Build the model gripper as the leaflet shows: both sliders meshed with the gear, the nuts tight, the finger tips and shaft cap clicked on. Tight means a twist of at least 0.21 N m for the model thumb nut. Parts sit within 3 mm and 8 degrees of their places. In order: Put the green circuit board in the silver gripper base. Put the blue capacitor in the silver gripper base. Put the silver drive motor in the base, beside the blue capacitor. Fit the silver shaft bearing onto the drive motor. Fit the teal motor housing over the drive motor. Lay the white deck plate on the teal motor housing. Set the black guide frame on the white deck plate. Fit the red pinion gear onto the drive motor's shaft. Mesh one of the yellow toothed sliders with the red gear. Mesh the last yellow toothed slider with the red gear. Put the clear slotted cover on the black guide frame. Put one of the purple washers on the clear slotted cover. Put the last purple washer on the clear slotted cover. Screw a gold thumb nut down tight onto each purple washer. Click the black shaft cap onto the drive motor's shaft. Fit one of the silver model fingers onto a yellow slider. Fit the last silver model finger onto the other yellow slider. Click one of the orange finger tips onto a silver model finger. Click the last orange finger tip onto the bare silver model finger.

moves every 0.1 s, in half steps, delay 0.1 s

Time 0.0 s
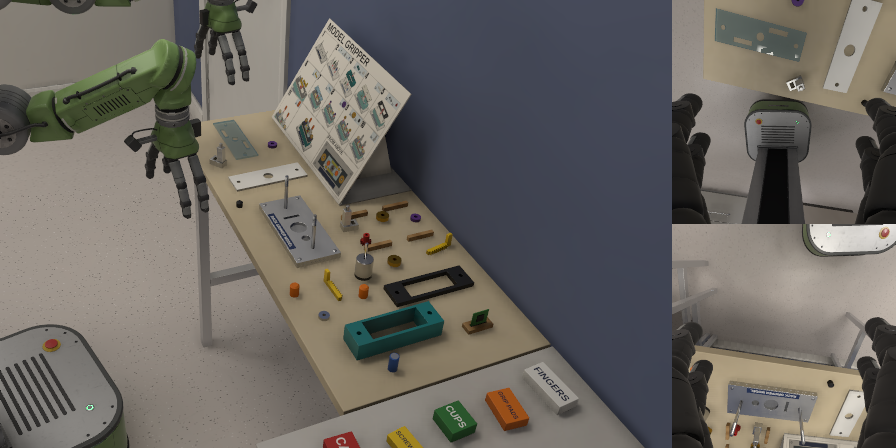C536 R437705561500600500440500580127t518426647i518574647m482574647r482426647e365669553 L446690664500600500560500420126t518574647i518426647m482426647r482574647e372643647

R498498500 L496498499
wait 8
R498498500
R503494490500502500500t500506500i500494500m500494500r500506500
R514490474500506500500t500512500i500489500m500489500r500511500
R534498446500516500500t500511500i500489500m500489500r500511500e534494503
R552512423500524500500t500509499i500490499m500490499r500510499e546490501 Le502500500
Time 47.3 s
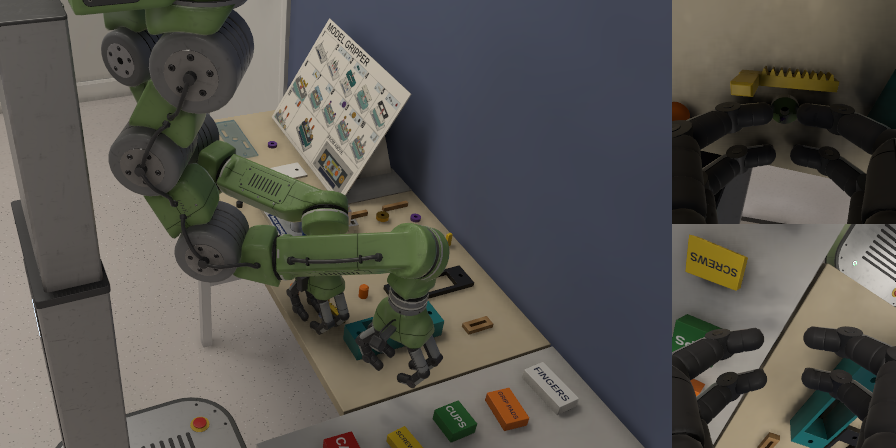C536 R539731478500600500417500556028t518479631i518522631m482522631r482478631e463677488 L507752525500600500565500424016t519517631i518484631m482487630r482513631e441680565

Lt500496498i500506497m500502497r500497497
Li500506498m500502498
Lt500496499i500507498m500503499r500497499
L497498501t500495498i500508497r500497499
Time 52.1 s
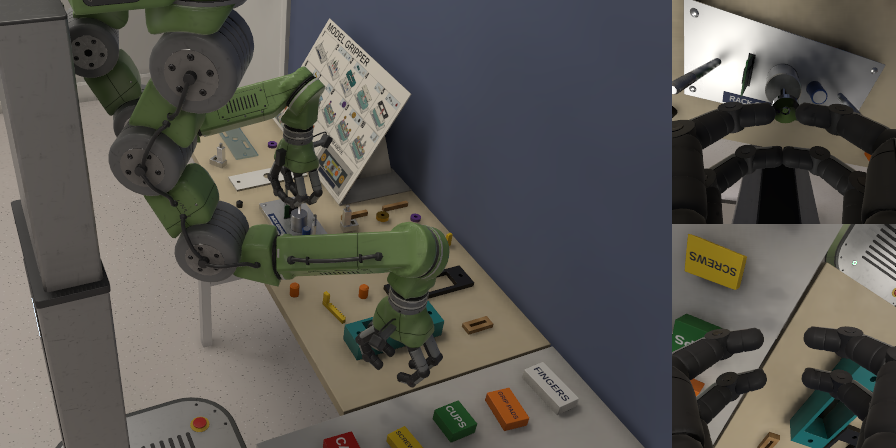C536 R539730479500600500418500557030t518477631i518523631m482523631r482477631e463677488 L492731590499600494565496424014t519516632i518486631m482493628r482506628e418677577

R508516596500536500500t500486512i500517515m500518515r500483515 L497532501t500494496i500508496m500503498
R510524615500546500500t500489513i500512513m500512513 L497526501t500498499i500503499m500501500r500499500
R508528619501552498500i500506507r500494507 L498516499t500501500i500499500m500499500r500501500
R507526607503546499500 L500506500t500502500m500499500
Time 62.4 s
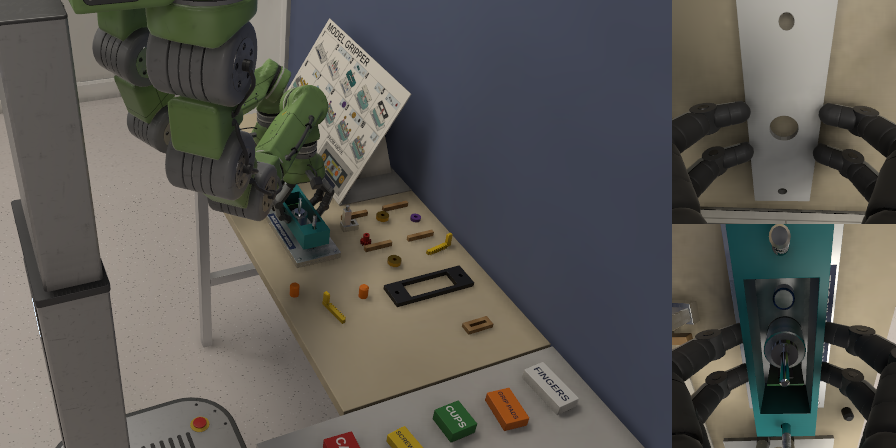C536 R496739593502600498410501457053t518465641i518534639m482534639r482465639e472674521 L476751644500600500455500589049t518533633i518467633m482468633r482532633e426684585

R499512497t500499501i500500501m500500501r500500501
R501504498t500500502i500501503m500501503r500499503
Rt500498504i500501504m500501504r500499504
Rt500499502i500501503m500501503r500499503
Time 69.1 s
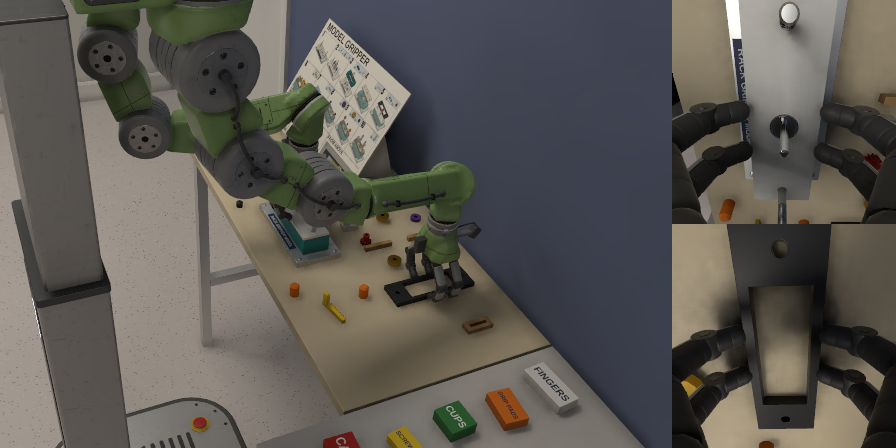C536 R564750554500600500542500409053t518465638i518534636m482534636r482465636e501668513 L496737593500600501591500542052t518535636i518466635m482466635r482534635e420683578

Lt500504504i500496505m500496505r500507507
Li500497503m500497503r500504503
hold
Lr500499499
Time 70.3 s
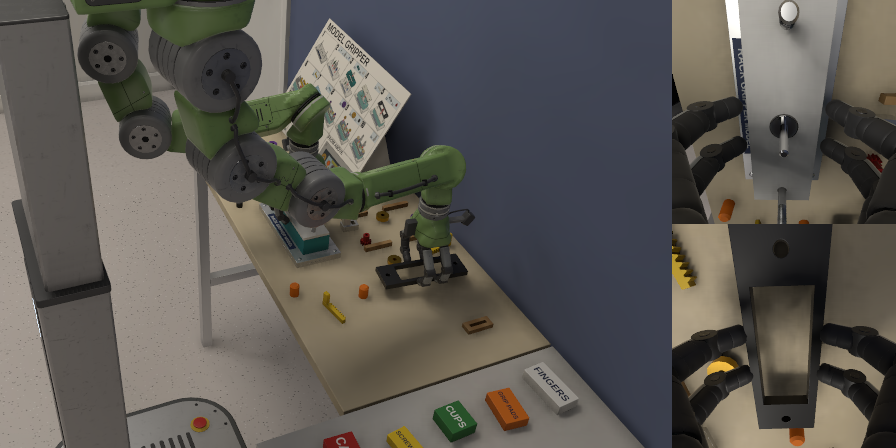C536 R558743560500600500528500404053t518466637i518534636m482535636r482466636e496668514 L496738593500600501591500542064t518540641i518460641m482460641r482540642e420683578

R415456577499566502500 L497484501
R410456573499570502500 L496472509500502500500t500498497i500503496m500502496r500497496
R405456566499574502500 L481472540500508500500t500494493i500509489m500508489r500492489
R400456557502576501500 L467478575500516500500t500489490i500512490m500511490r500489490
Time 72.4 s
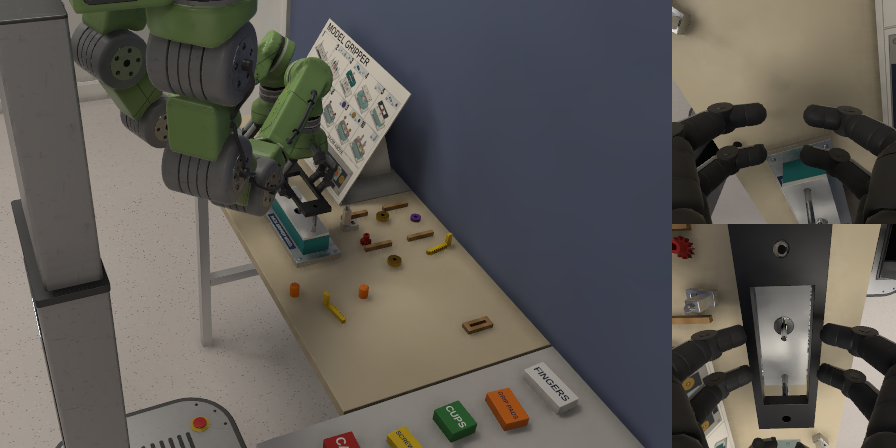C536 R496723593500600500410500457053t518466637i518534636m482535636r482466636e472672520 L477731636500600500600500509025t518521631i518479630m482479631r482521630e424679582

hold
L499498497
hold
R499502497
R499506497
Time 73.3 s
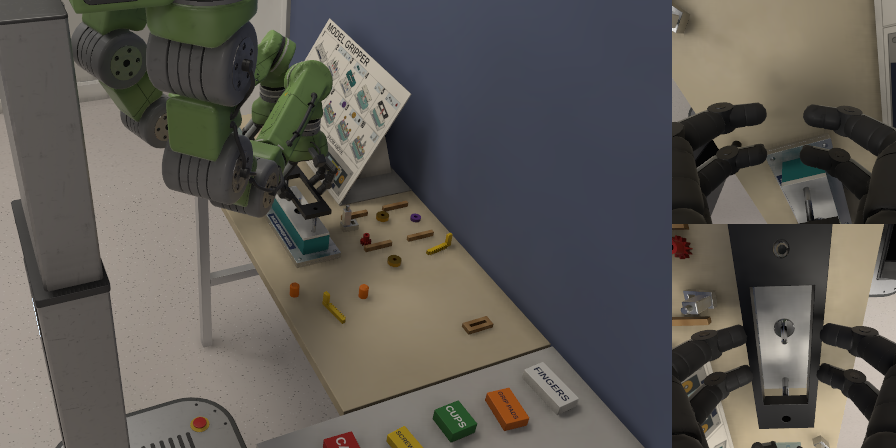C536 R496724593499600500409500458053t518466637i518534636m482535636r482466636e472672520 L477731636500600500600500509025t518521631i518479630m482479631r482521630e424679582

R499504497
R499504497
R499504497
R499504497
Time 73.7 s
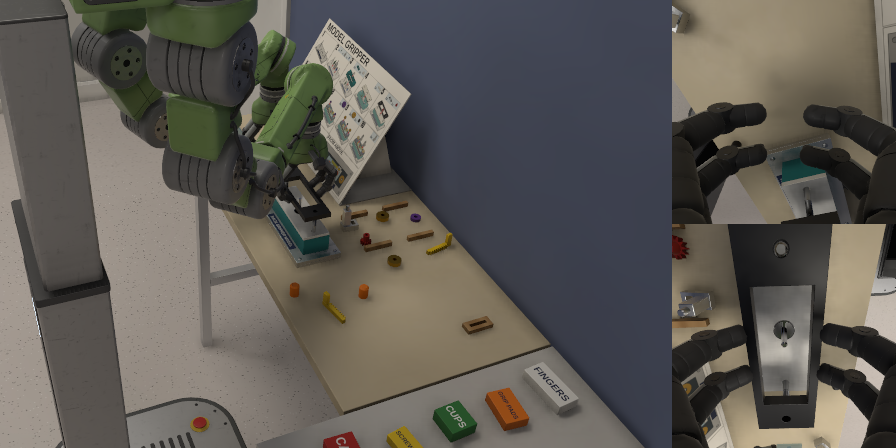C536 R496726593499600500409500458053t518466637i518534636m482535636r482466636e472673520 L477731636500600500600500509025t518521631i518479630m482479631r482521630e424679582

R499504497
hold
hold
hold
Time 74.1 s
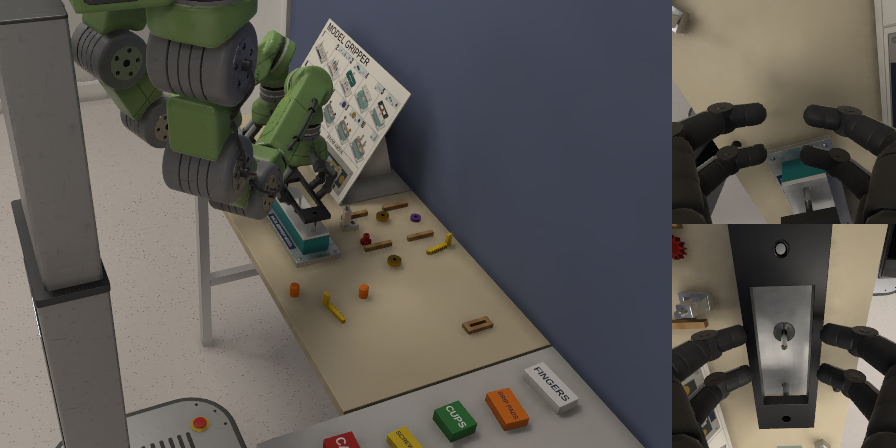C536 R496727593499600500409499458053t518466637i518534636m482535636r482466636e472673520 L477731636500600500600500509025t518521631i518479630m482479631r482521630e424679582

R499514497
R499528497
R499536497
R498534499t500508498i500488498m500489498r500511498
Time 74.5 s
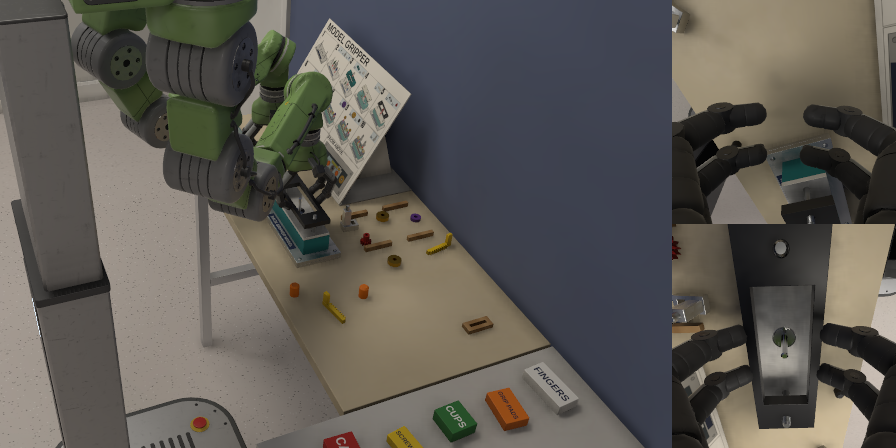C536 R496731593499600500409499458053t518466637i518534636m482535636r482466636e472674520 L477731636500600500600500509025t518521631i518479630m482479631r482521630e424679582

R499526497t500503499i500496499m500496499r500504499
R499516497t500500501i500500501m500500501r500500501
R499506497t500499502i500501502m500501502r500499502
Rt500498503i500501503m500501503r500498503
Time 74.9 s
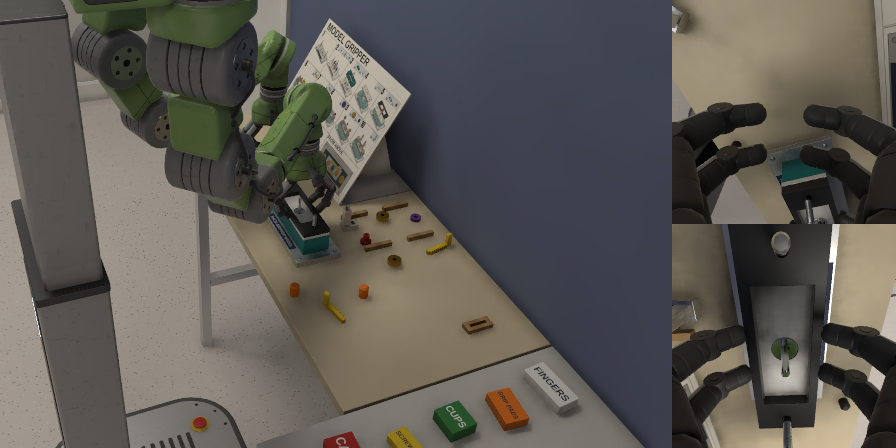C536 R496736593499600500409499458056t518465638i518536637m482536637r482465637e472675519 L477731636500600500600500509025t518521631i518479630m482479631r482521630e424679582

Rt500499503i500502504m500502504r500498504
Rt500499504i500502505m500502505r500498505
Ri500501503m500501503r500499503
R499496497t500499501i500501501m500501501r500499501 L499496497
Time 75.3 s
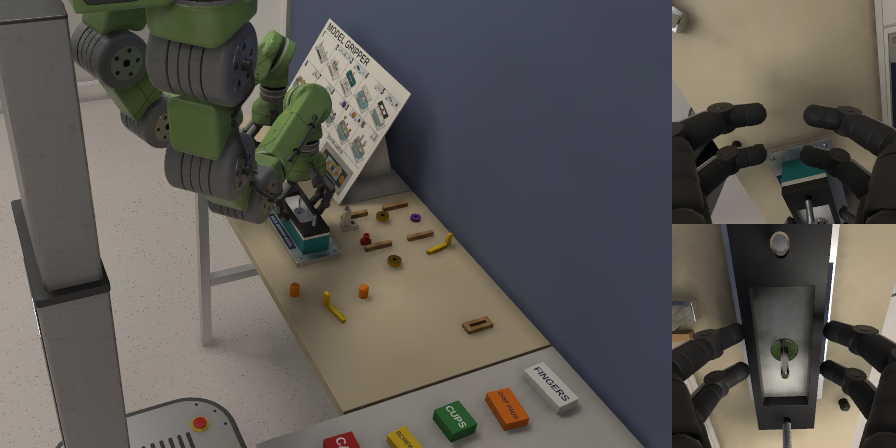C536 R496736593499600500409499458061t518463643i518539642m482539642r482461642e472675519 L477731636500600500600500509025t518521631i518479630m482479631r482521630e424679582

R499482497500496500500t500498500i500501500m500501500r500499500 L503484495
R501464494500490500500t500499497i500499496m500499496r500500496 L510472487
R502436477500472500500t500505492i500493489m500493489r500506489 L531464466
R507422452500452500500t500510488i500489489m500489489r500510489 L554466442
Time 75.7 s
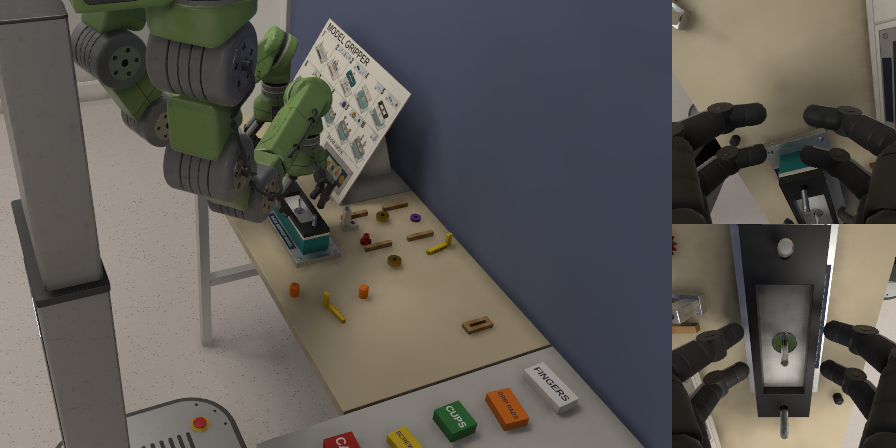C536 R496731592499600500412500453060t518462641i518538640m482538640r482462640e472674519 L479727635500600500600500509025t518521631i518479630m482479631r482521630e424679582

R514442418500432500500t500509491i500490493m500490493r500511493 L573478424
R522476389498418499500i500490497m500490497r500510497 L582494415
R524502374498408499500t500502499i500490499m500490499r500510499 L587504410
R523514372498404499500t500503499i500494499m500494499r500506499 L588508411499500497500
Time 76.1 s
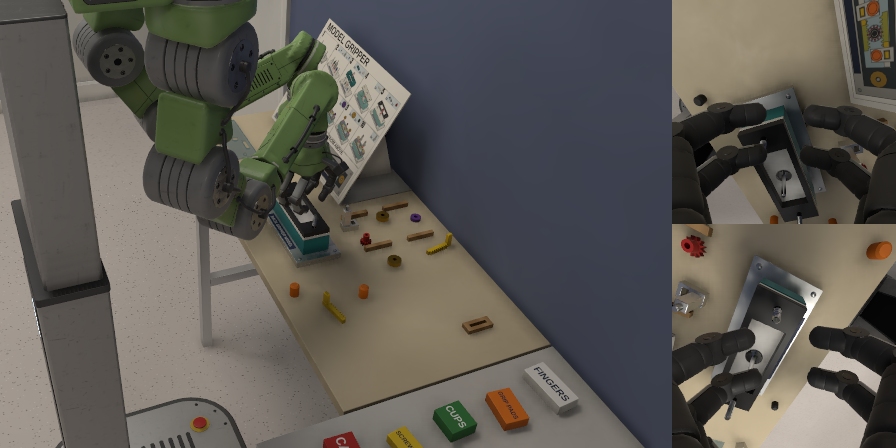C536 R499721574500600501446501416037t518472631i518525631m482525631r482475631e470673507 L495724619499600501600501509025t518521631i518479630m482479631r482521630e428678583

R523518372498402499500t500506500i500495500m500495500r500505500 L588508413
R522520373498404499500t500506500i500496500m500496500r500505500 L587508415
R522532378498408499500 L585508414
R517546389498416499500t500504500 L585512414
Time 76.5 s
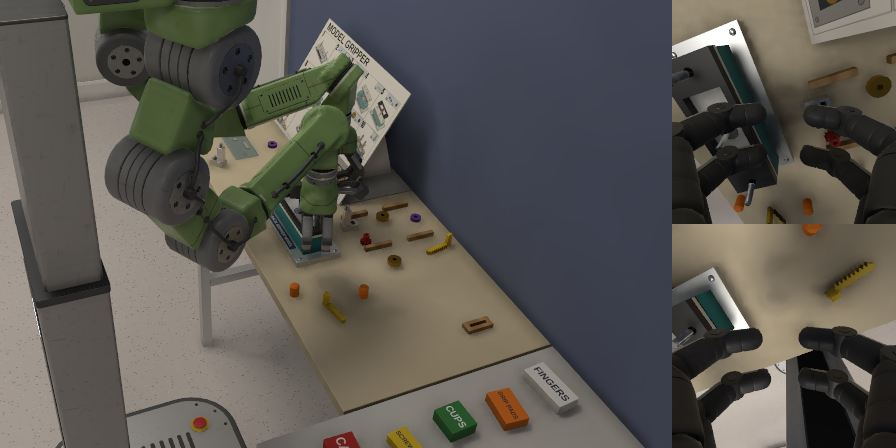C536 R504725548499600501513501401024t518478631i518518631m482518631r482482631e461673488 L513726601499600501600501509025t518521631i518479630m482479631r482521630e438678583

R512560419499432497500t500504500m500499500 L580524419
R508566451499450497500t500502500 L574540427
R504556478498468499500t500501498i500496498m500496498r500504498 L554554446
R500536491498484499500t500502500i500499500m500499500r500499500 L532558469
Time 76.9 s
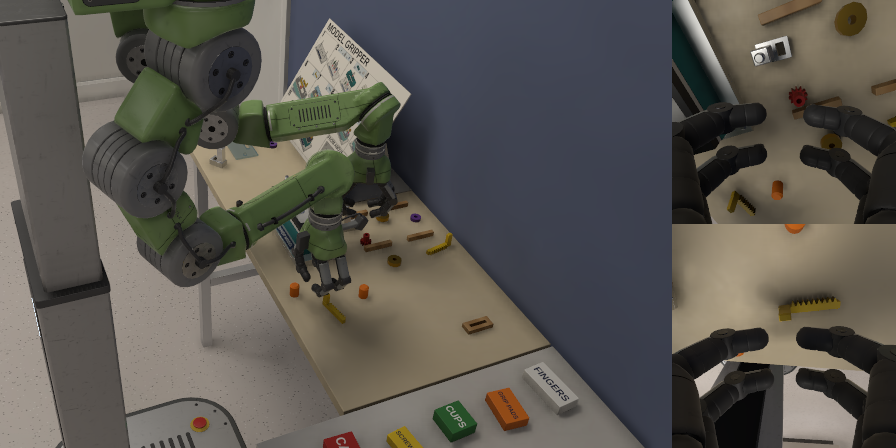C536 R507737533499600500555501416020t518482631i518517630m482517631r482484631e453673479 L530732585499600501600501509025t518521631i518479630m482479631r482521630e452676580

R496516498501494498500r500499500 L513548486
R496504500501498498500i500502501m500502501r500498501 L504532495
L498514499
Rm500501500 L497504501
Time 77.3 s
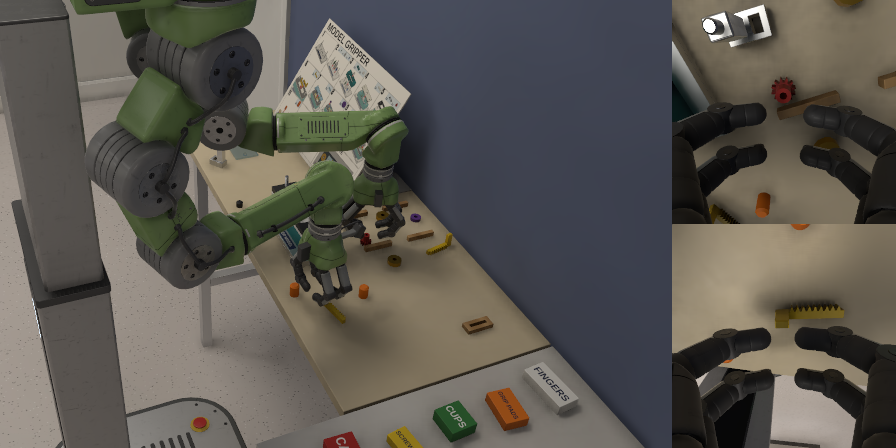C536 R507741533500600500559500419017t518484631i518516630m482516630r482484630e452673479 L533741582500600500600500509025t518521631i518479630m482479631r482521630e456676579

hold
hold
hold
hold
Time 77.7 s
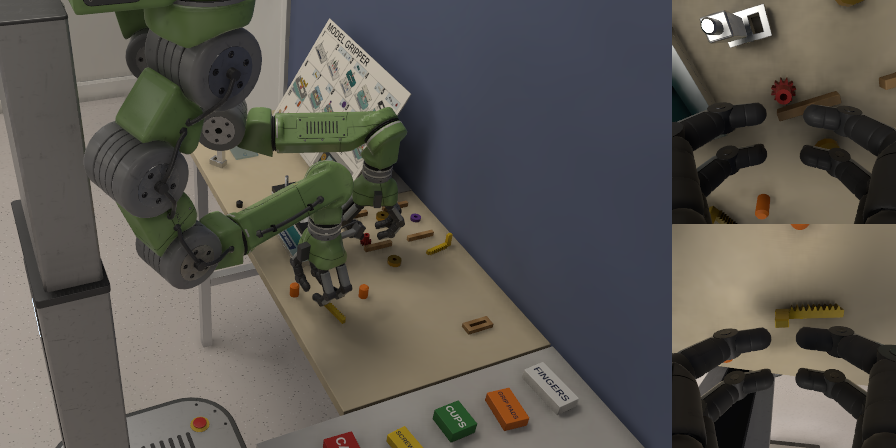C536 R507741533500600500559500419018t518484631i518517630m482517630r482484631e452673479 L533741582500600500600500509025t518521631i518479630m482479631r482521630e456676579

L496500503
hold
L496498503
L497498501
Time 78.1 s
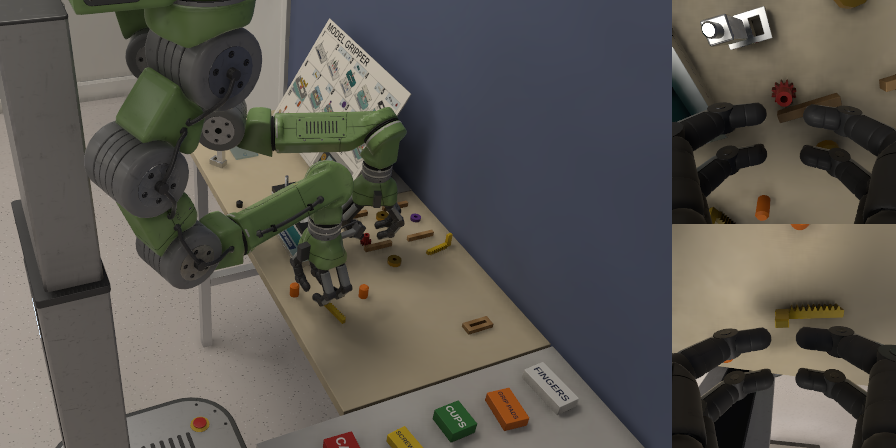C536 R507741533500600500559500419018t518484631i518517630m482517630r482484631e452673479 L533742582500600500600500509025t518521631i518479630m482479631r482521630e455676579

hold
hold
R500510500 L498510499
R502520501500498500500 L498520499
R502528501 L497528501
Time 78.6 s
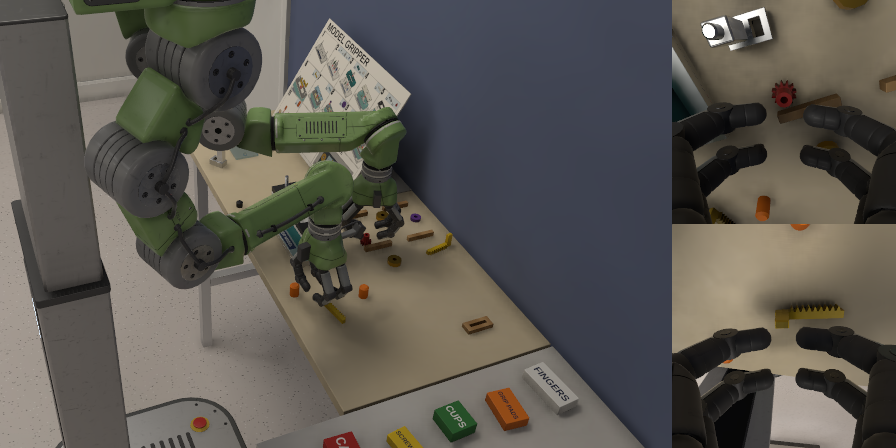C536 R507741533500600500559500419018t518484631i518517630m482517630r482484631e452674479 L533742582500600500600500509025t518521631i518479630m482479631r482521630e455676579

R502528501 L499530502
R498524499 L497524501
R498514499 L498514499t500496500i500503500m500503500r500498500
Lt500494500i500505500m500505500r500495500
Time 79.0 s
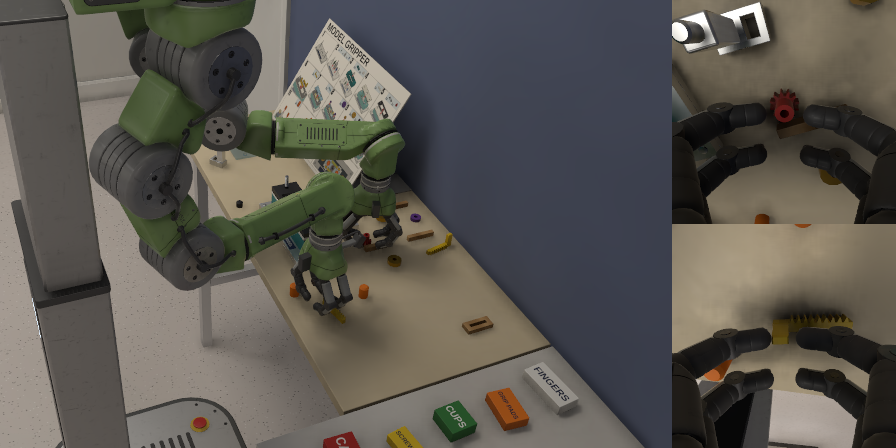C536 R508747533500600500560500420018t518484631i518517630m482517630r482484631e453675480 L533748582500600500600500509025t518521631i518479630m482479631r482521630e456676579

L498502499i500505500m500505500
R497500501 Lt500497500i500505500m500505500r500495500
Lt500498500i500505500m500505500r500495500
R498500499 Lt500498500i500505500m500505500r500495500
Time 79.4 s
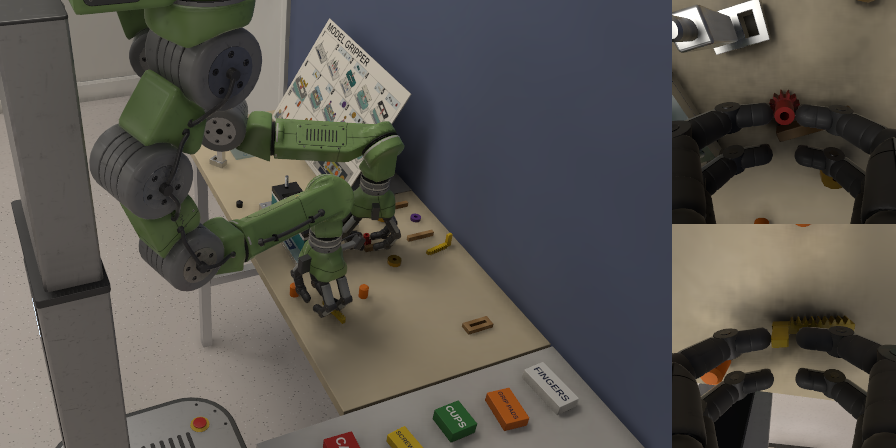C536 R508748533500600500559500420018t518484631i518517630m482517630r482484631e453675480 L533749582500600500600500509014t518515631i518485631m482484631r482516630e456676579

L497500501t500497500i500504500m500505500r500495500
Lt500500499i500501499m500501499r500499499
Lt500499498i500504497m500503498r500498498
Lt500497497i500507496m500505496r500495497
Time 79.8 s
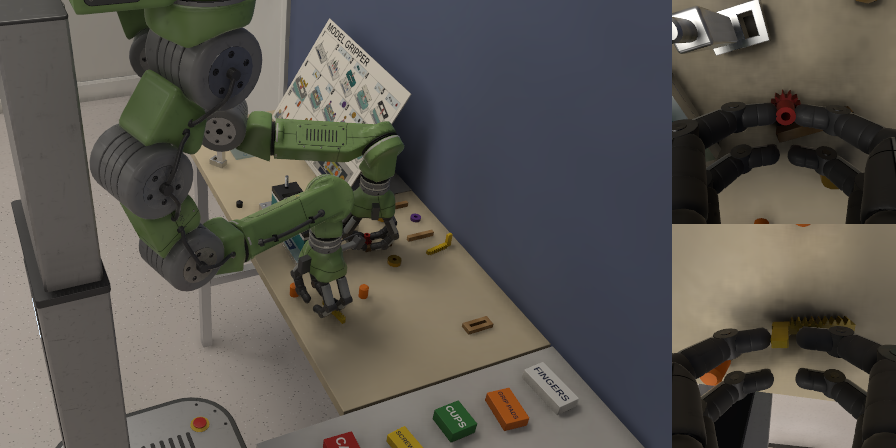C536 R508748533500600500559500420018t518484631i518517630m482517630r482484631e453675480 L533749582500600500600500509010t518514631i518488631m482489630r482511630e456676579

L498496499t500496497i500507496m500506496r500494497
L498482499500502500500t500494498i500508497m500506498r500494498
L496464500500504500500
L486434502500512500500i500508497
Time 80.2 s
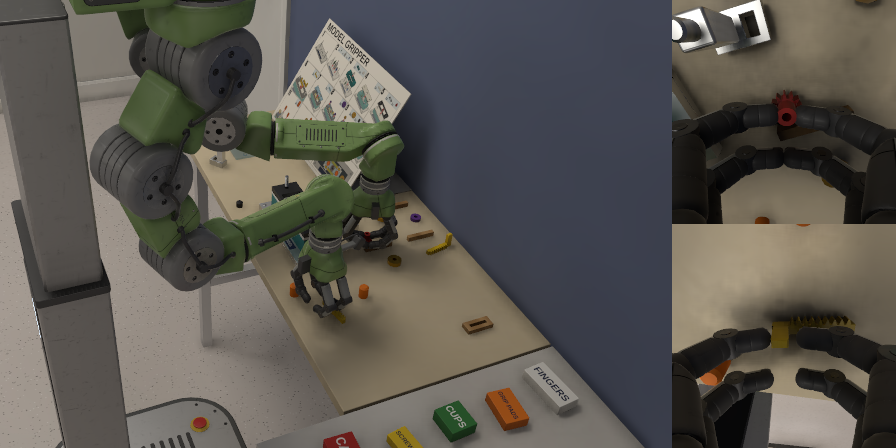C536 R508748533500600500559500420018t518484631i518517630m482517630r482484631e453675480 L532748582500600500600500508008t518514629i518489630m482494627r482507627e456676579

L469412505500520500500i500509496
L433418510500528500500
L402438516499534502500
L385458519499536502500e405518499
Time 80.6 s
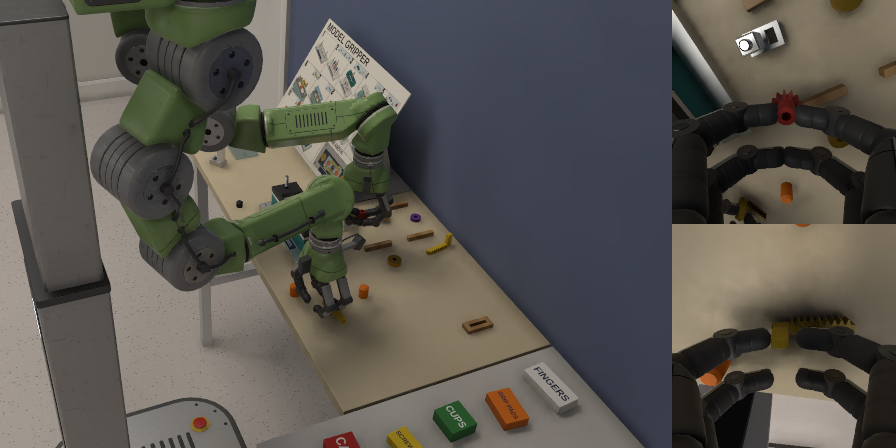C536 R508748533500600500559500420018t518484631i518517630m482517630r482484631e453675480 L526733583501600500600499495008t518513630i518489630m482494628r482507628e448678579

Re504494502 L385468519501534503500e404516497
L396476515501528503500
L416480514501520503500
L442486510501512503500
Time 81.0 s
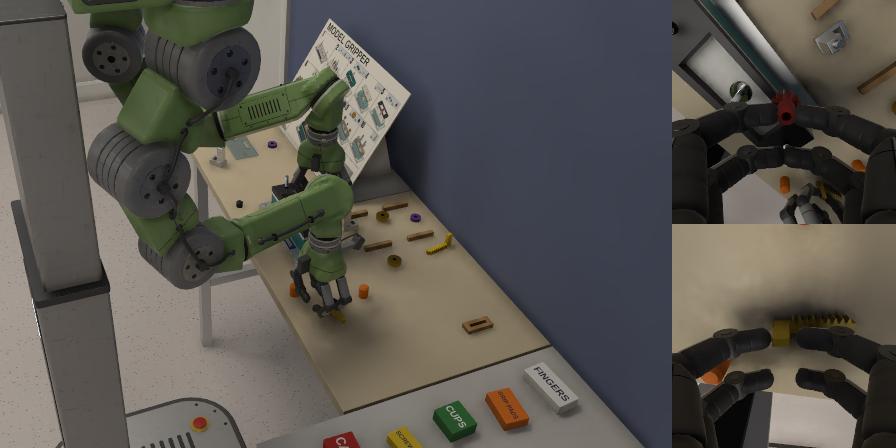C536 R508748533500600500559500420018t518484631i518517630m482517630r482484631e453674480 L503725587502600500596498472008t518513630i518489630m482494628r482507628e427681579

L464492505501506503500
L481498502501504503500
hold
L498500499499500502500
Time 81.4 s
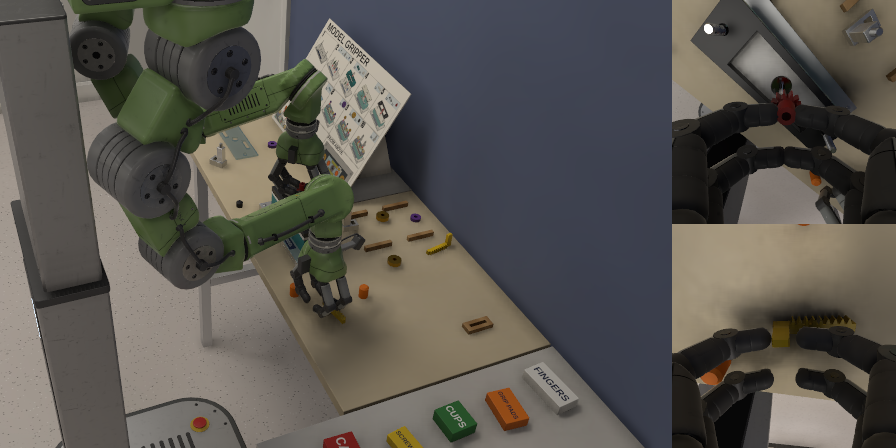C536 R508748533500600500559500420018t518484631i518517630m482517630r482484631e453674480 L494723588501600500594499466008t518513630i518489630m482494628r482507628e420680578

hold
hold
L497502501500496500500
L497508501500492500500
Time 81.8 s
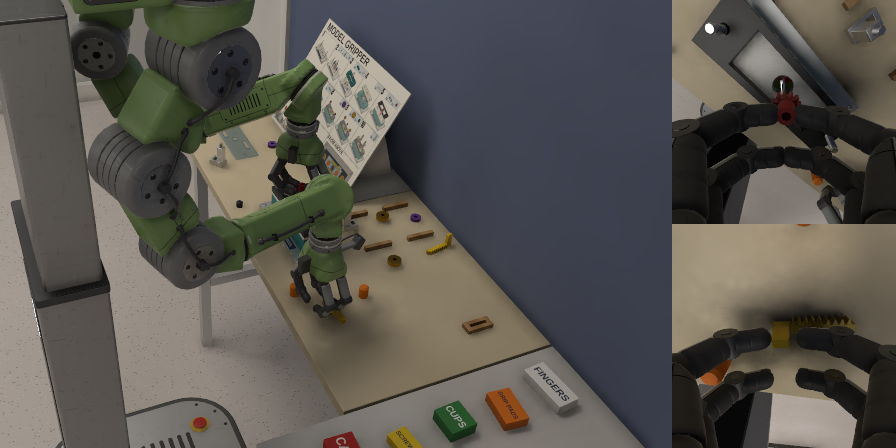C536 R508748533500600500559500420018t518484631i518517630m482517630r482484631e453674480 L494723588500600500594500466008t518513630i518489630m482494628r482507628e420680578

L497510501502488501500
L498508499502488501500
L498508499500492500500
L498506499500496500500
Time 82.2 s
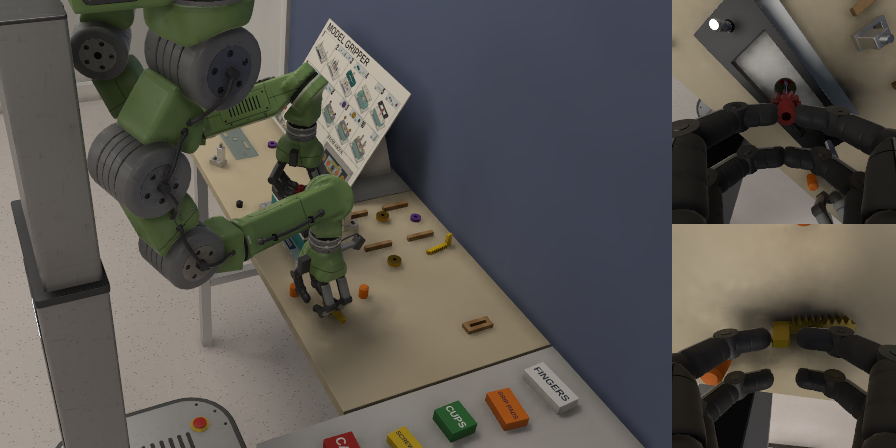C536 R508748533500600500559500420018t518484631i518517630m482517630r482484631e453674480 L494725589500600501596500473008t518513630i518489630m482494628r482507628e420680578

L500504500
L500504500
L498506499
L498506499
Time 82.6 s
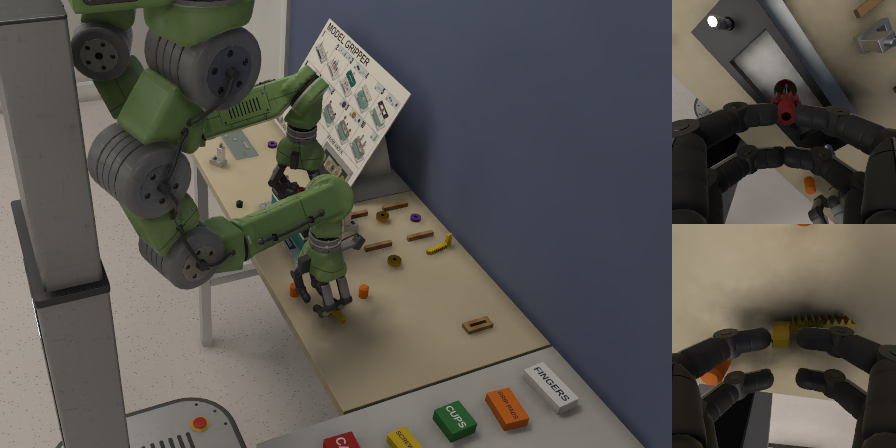C536 R508748533500600500559500420018t518484631i518517630m482517630r482484631e453674480 L494726589500600501597501475008t518513630i518489630m482494628r482507628e420681578

L498506499
L498504499
L498502499
hold
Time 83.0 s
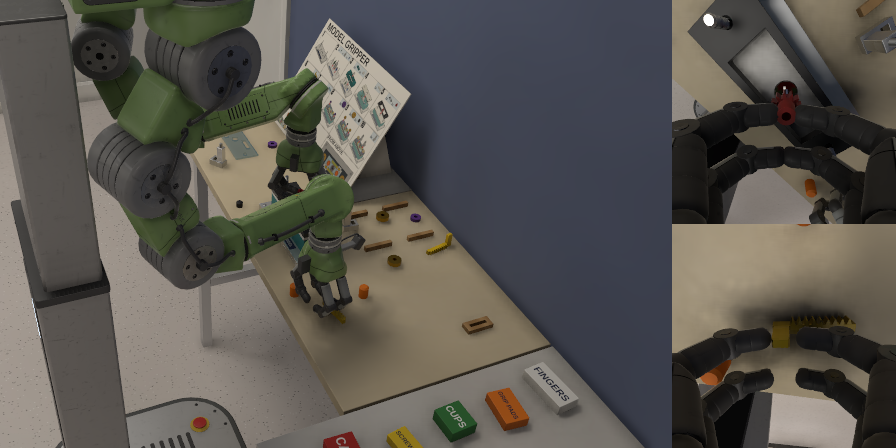C536 R508748533500600500559500420018t518484631i518517630m482517630r482484631e453674480 L494728589499600501597501475008t518513630i518489630m482494628r482507628e420681578

hold
L498512499i500508496m500502499r500497499
Rt500503500i500497500m500497500r500503500 L498522499r500498499
Rt500505500i500495500m500495500r500505500 L498528499t501496498i500507496
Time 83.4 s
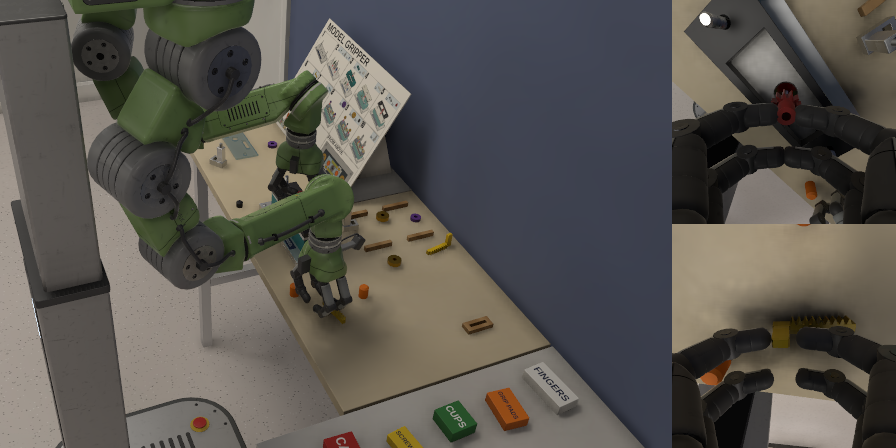C536 R508748533500600500559500420017t518484631i518517631m482517630r482484631e453674480 L494730589500600501597501475008t518513630i518489630m482494628r482507628e419681578

R497502501t500505500i500495500r500505500 L500526500t500497498i500506497m500501499
Rt500501500i500498500m500498500r500502500 L499522502t500499500i500502499m500501500r500499500
Rt500500498i500497498m500498498r500502498 L498512499t499500500i500499500m500499500r500501500
Rt500502497i500494496m500495497r500505497 L498506499t500501500i500499500m500499500
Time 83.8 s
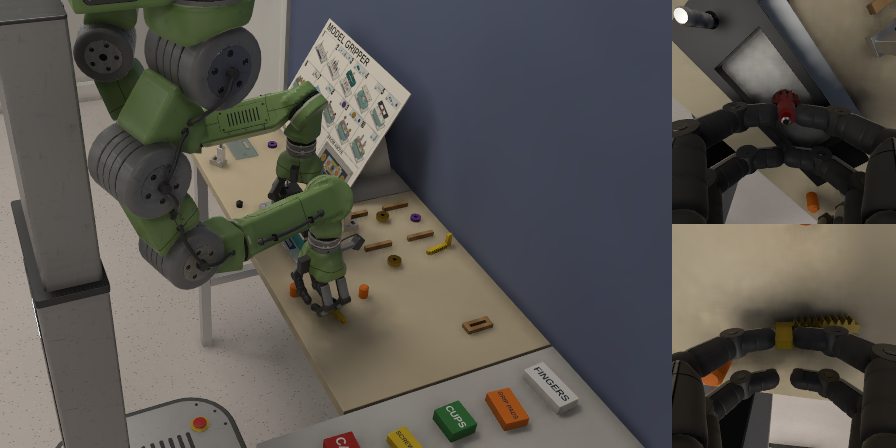C536 R508748533500600500559500420010t518488631i518513631m482512630r482488631e453675480 L494735589499600501597501475009t518514631i518488631m482494628r482507629e419682578

Lt500502500i500498500m500498500r500502500
Rt500504499i500495498m500496499 Lt500503500i500498500m500497500r500503500
R500496500r500502499 Lt500505499i500494499m500492500r500508500
R496486503t500504499i500494499m500498500 L498498499t500504500i500494500m500491501r500509501
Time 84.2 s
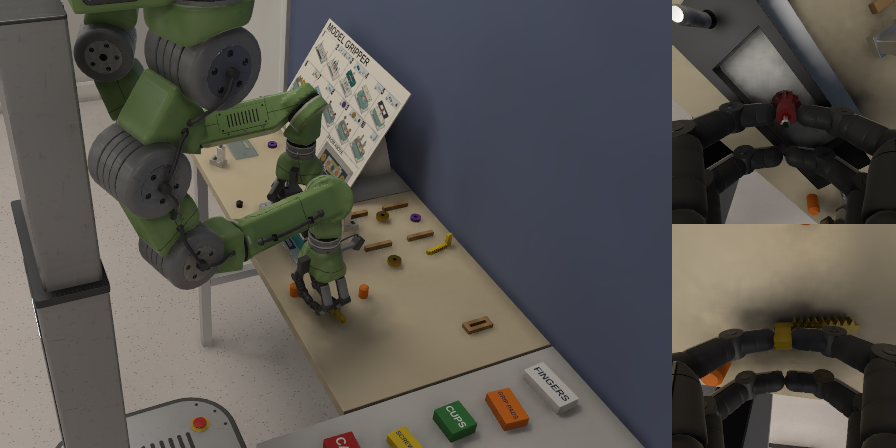C536 R508749533500600500559500420009t518488630i518512630m482507628r482493628e453675480 L494735589500600501597501475014t518517631i518486631m482491628r482510629e419682578

R490474513i500493498r500502500 L498496499t500502500i500496500m500492502
R468464536500502500500 L497482501500498500500r500504501
R449460562500506500500 L495466506i500499500m500497501r500503501
R435460582500508500500 L484450534500492500500t500506501i500493500m500492501r500508501
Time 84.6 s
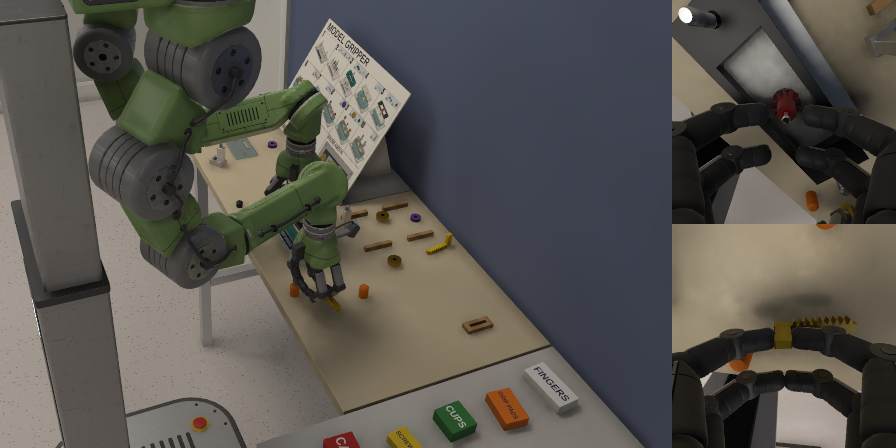C536 R504743538500600500559500419008t518488630i518512631m482507628r482493628e454674479 L494733589500600501597501476022t518520631i518481631m482482630r482518630e419682578

R430462593499510502500 L472446569500484500500t501511501i500488500m500487501r500512501
R434464602499510502500 L460460598500478500500t501514504i500485505m500484505r500515505
R443464606501512503500 L452482615500474500500t500510504
R458464613502512501500 L449496622499470502500
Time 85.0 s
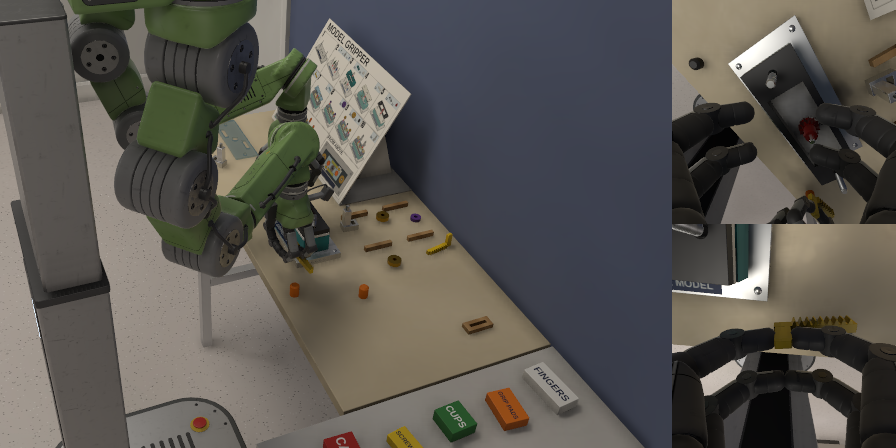C536 R490735558501600499553499415008t518488630i518512631m482507628r482493628e460674485 L488724604501600500599499487048t519532634i518468634m482468634r482532633e418680577

R470464614502512501500 L447500621501468503500
R482466618501510503500 L449500622502468501500t500500499
R491470613501508503500 L449502622504468502500
R494484597502508501500 L449502622504466502500t500501500
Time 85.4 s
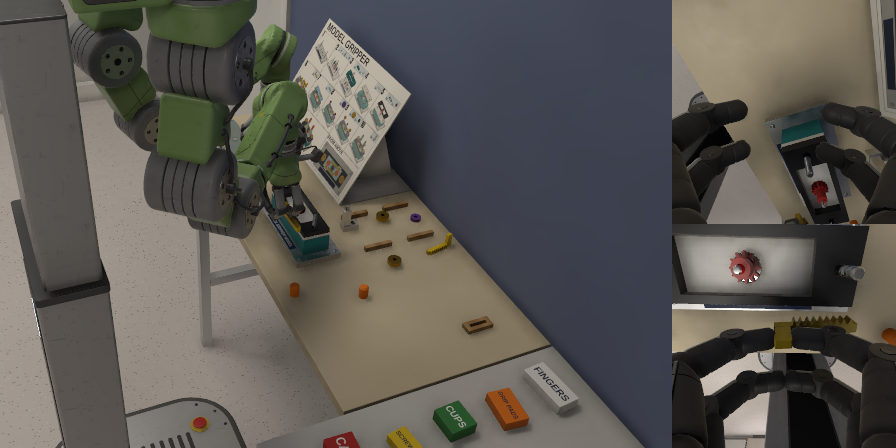C536 R485728582500600499546499411008t518488630i518512631m482507628r482493628e466672505 L477724630501600499599499510054t518535635i518465636m482465635r482535635e421679579

R495498577 L447502621502468501500t500500501
R496510547 L448502619502470501500t500500501
R500516520503502499500 L451506614502472501500
L458514599504478502500
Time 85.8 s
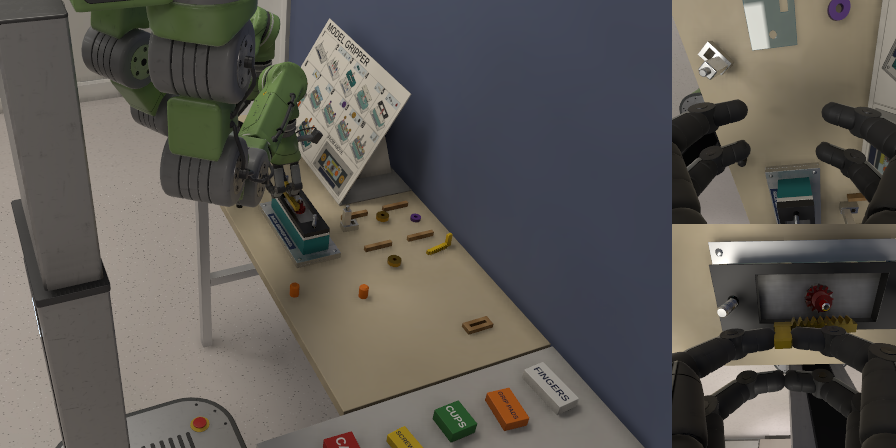C536 R484729597500600499543499410008t518488630i518512631m482507628r482493628e468669521 L467725655501600499595500532054t518535635i518465636m482465635r482535635e427679589

R500504496 L466522577504484502500
R500500496502500501500 L478524547504490502500
R499500497 L489522524502494501500
L497512507
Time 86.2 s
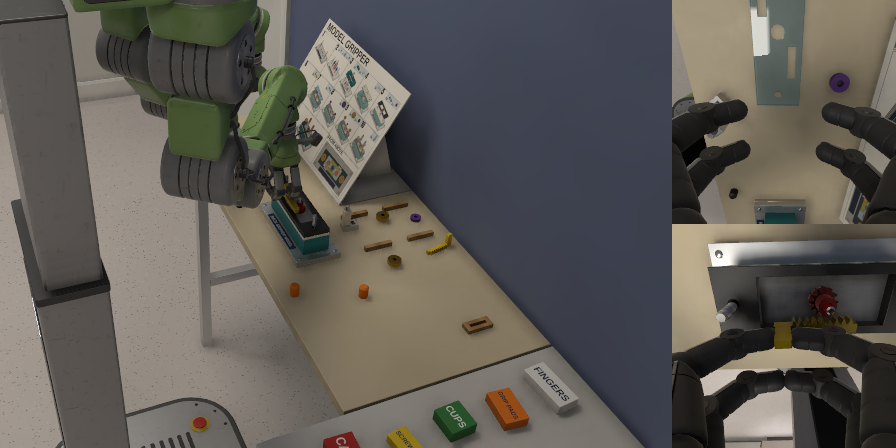C536 R484730597500600500543500409008t518488630i518512631m482507628r482493628e468669521 L461729669500600499591500542054t518535635i518465636m482465635r482535635e430678600

L498504499
L499498497503500499500
hold
Rt500504498i500493496m500498499r500502499
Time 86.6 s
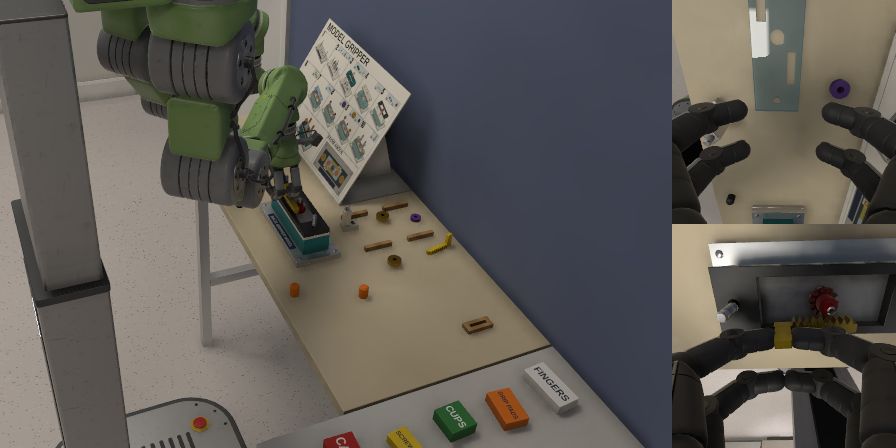C536 R484730597500600500543500410008t518488630i518512631m482507628r482493628e468669521 L461731670500600500591500542054t518535635i518465636m482465635r482535635e430678600

hold
hold
hold
L500498496
hold
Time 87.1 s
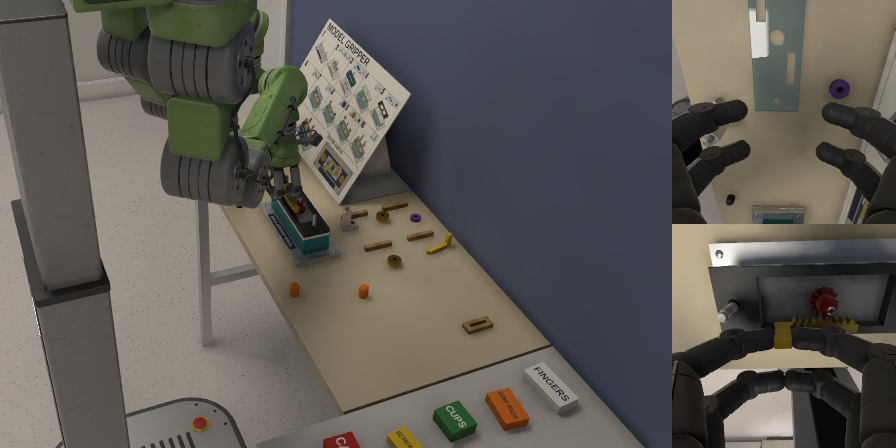C536 R484730597500600500543500410008t518488631i518511630m482507628r482493628e468669521 L461731670500600500591500542054t518535635i518465636m482465635r482535635e430678600

hold
hold
R501500498
R503502499498502499500
R501504498
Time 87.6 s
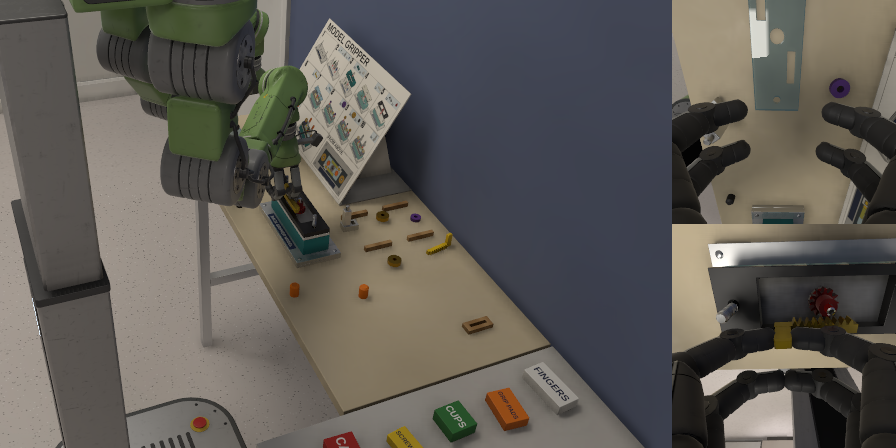C536 R484730597500600500542500409008t518488631i518511630m482507628r482493628e468669521 L461731670500600500591500542054t518535635i518465636m482465635r482535635e430678600

R499506497500500500500
R499506497
R499506497
R499506497
